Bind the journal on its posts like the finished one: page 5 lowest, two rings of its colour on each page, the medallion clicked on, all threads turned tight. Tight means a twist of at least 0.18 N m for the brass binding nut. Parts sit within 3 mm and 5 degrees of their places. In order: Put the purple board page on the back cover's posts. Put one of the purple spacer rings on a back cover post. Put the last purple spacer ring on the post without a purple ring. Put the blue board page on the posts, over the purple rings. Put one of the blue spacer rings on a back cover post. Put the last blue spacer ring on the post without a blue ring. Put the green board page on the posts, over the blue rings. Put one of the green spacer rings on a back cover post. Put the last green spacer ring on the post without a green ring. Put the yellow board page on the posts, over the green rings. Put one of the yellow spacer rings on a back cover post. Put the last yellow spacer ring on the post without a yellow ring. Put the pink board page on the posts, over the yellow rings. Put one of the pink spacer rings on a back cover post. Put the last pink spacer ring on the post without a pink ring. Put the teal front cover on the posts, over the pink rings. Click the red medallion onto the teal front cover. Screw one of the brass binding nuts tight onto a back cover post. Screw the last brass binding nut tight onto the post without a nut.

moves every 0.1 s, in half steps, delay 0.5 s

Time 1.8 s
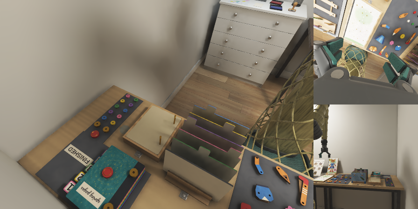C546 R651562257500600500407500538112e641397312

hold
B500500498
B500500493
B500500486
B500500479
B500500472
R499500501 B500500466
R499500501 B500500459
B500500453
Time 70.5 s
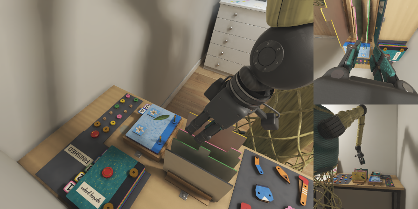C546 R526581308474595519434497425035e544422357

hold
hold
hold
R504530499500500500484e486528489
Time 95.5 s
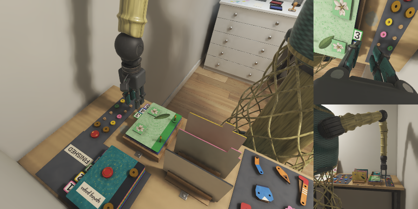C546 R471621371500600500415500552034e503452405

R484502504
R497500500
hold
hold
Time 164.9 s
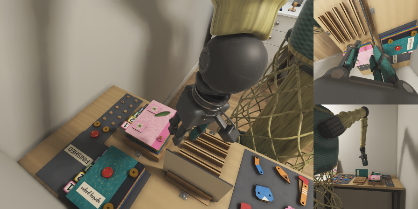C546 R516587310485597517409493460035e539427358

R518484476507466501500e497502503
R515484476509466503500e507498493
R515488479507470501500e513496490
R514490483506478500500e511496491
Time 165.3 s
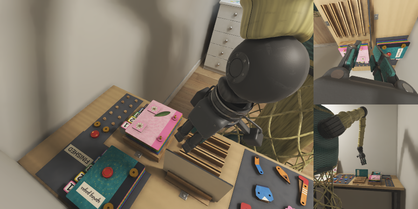C546 R519584304478596519423495437035e541427356

R507494493503488500500e507498496
Re501498499
hold
hold
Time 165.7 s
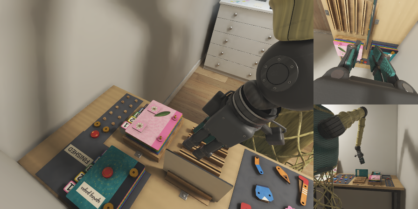C546 R523581299472594518442499419035e542426355

hold
hold
R500500500
hold
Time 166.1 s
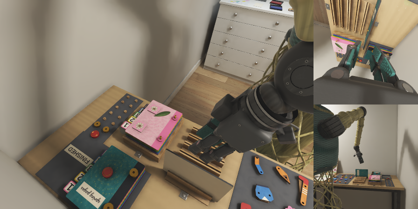C546 R524580297471594518448500414035e543426355

hold
hold
R504528496501500501484e475532500
R508558494e460560492
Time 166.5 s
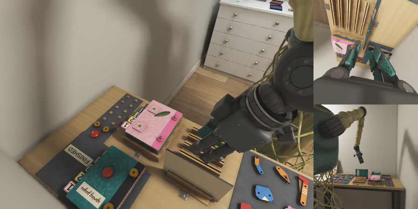C546 R525580297471594518448500415035e543426355

R507578493e453580488
R506578491e464572485
R507572496e472566486
R506564500e465568496
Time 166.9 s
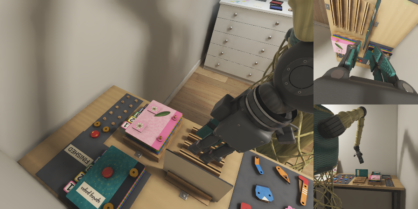C546 R525581297471594518448500415029e541428355

R501554501e469558500
R499544501e487540493
R499522499e498518493
R503506500
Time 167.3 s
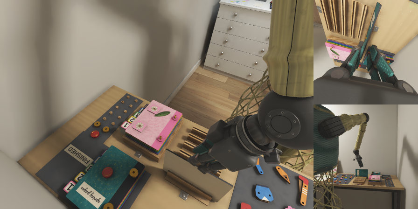C546 R526598295471594518448501415019e532444352

R503498500
R501500501500500500480
hold
hold
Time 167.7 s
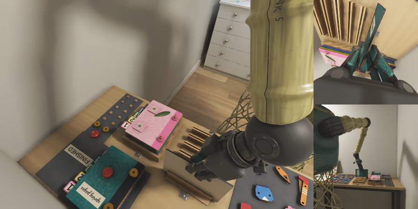C546 R526607296471594518448500415019e528454351

R501498499
hold
hold
hold
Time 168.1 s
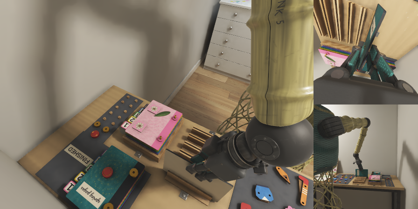C546 R526607296470594518448500415003e529454351

hold
R500470500
R500438500
R500410500e502436538
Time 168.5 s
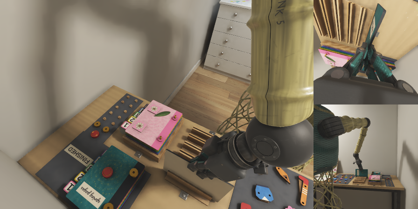C546 R526607296470594518448500415003e529453351

R500400503501502499500e498434548
R490406513501506493500e487444560
R481424526503512486500e470464571
R471460539505518477500e449500578
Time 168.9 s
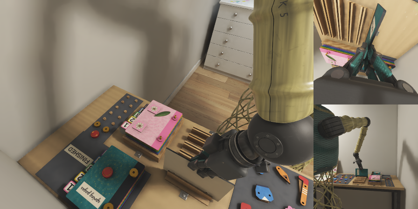C546 R526601295470594518448500415003e530448353

R462490550507522473500e437528579
R461506554508524472500e434542579
R462506553508524472500
R464506551508524472500
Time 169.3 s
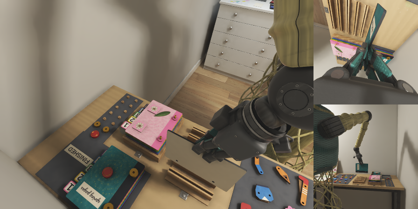C546 R525582298476595520444503417003e527436366

R465504550508524472500
R465504550507524470500
R467504548507522470500e460550567
R465504547508522472500e464554563
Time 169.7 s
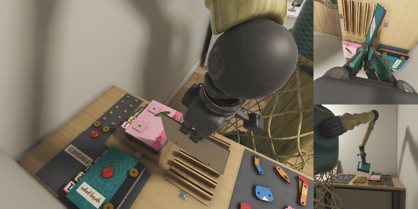C546 R516581309500596527434520428003e513444382

R467504546508524472500
R468506544508524472500
R469510543508524472500
R469516540508524472500
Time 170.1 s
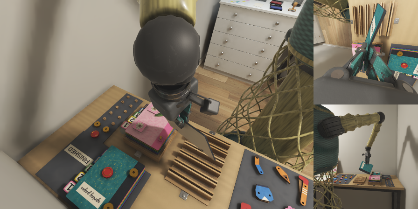C546 R509582320526592530429539442003e504454397

R471522541507524470500
R472524540507524470500
R472526537507524473500
R474526536507522473500
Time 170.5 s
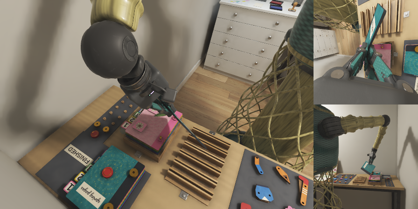C546 R502583330550582528430557457003e498465408

R474524536508522472500e490568530
R475524534507524470500
R476524533507524470500
R478526531508524472500
